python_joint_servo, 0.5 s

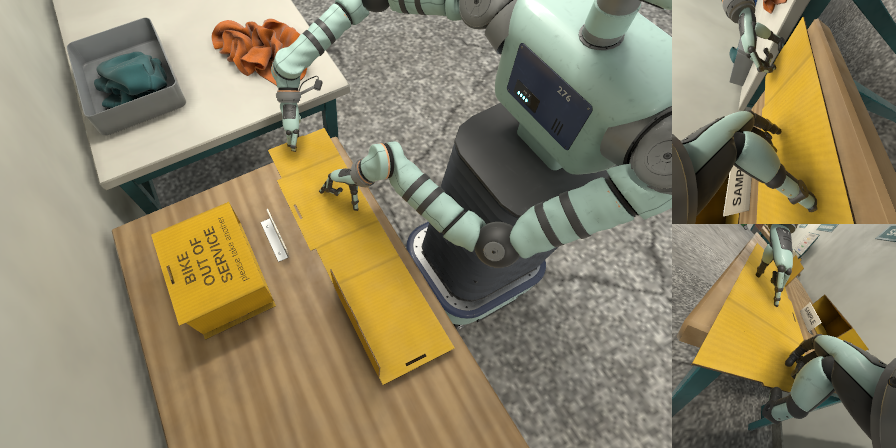R joints 33 71 -42 77 141 -56 -62, 498 -377 -1, 9 15 -99, 50 85 17, 22, tips 13 16 90, 14 64 91, 5 37 63. L joints 56 -1 -57 78 35 -80 35, 478 -159 10, 30 17 -94, -54 84 -1, 62, tips 10 12 103, 12 -89 104, 5 -37 63. Torso joints 235. Base. Camera 695 335 924, -17 -42 -89, -89 46 -5
right.servo_j([0.580, 1.234, -0.728, 1.344, 2.455, -0.980, -1.077])
right.gripper.move(0.022)
right.move_thumb(0.013, 0.016, 0.090)
right.move_index(0.014, 0.064, 0.091)
right.move_middle(0.005, 0.037, 0.063)
left.servo_j([0.977, -0.014, -0.988, 1.357, 0.614, -1.389, 0.611])
left.gripper.move(0.062)
left.move_thumb(0.010, 0.012, 0.103)
left.move_index(0.012, -0.089, 0.104)
left.move_middle(0.005, -0.037, 0.063)
torso.move(0.235)
base.move(0.000, 0.000, 0.000)

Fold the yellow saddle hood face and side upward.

right.servo_j([0.607, 1.255, -0.754, 1.388, 2.410, -0.957, -1.014])
right.move_thumb(0.014, 0.016, 0.090)
right.move_index(0.014, 0.063, 0.092)
right.move_middle(0.005, 0.037, 0.062)
left.servo_j([0.972, -0.006, -0.993, 1.358, 0.606, -1.370, 0.607])
left.gripper.move(0.060)
left.move_thumb(0.015, 0.009, 0.104)
left.move_index(0.014, -0.089, 0.104)
